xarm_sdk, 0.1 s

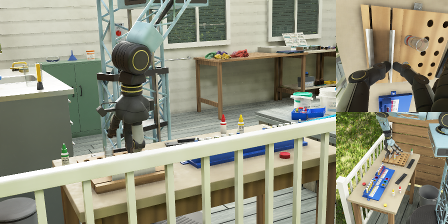R 484 -475 80, -13 4 -99, -94 32 14, 1, tips 0 -14 176, 30 123 159, 0 10 179, -30 120 161. Camera 1372 -1140 432, -72 66 -21, 68 73 -5
arm.set_servo_cartesian([484.0, -475.3, 80.3, 172.1, -0.3, -108.6])
arm.set_gripper_position(6)
arm.move_thumb(0.0, -14.3, 176.3)
arm.move_index(30.3, 122.8, 158.8)
arm.move_middle(0.0, 10.0, 178.9)
arm.move_ring(-30.3, 120.1, 161.0)

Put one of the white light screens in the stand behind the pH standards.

arm.set_servo_cartesian([485.9, -471.7, 106.1, 172.1, -0.4, -108.6])
arm.set_gripper_position(0)
arm.move_thumb(0.0, -1.4, 169.3)
arm.move_index(30.3, 118.8, 161.8)
arm.move_middle(0.0, -13.0, 165.9)
arm.move_ring(-30.3, 119.1, 162.0)
